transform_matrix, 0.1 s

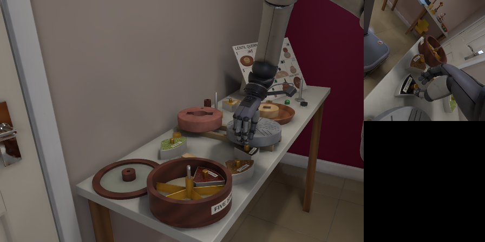R 390 -317 66, 0 0 -100, 22 98 0, 19, tips 13 23 105, 20 55 106, 6 55 106, -8 34 55. Base. Camera 130 413 418, 51 -78 -36, -85 -53 -5
matrix: -0.976 0.219 0.000 0.390 0.219 0.976 0.001 -0.317 0.001 0.001 -1.000 0.066; gripper: 0.019; thumb: 0.013 0.023 0.105; index: 0.020 0.055 0.106; middle: 0.006 0.055 0.106; ring: -0.008 0.034 0.055
base: 0.000 0.000 0.000

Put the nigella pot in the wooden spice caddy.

matrix: -0.976 0.219 0.000 0.391 0.219 0.976 0.001 -0.317 0.000 0.001 -1.000 0.049; gripper: 0.020; thumb: 0.013 0.024 0.105; ring: -0.008 0.033 0.055
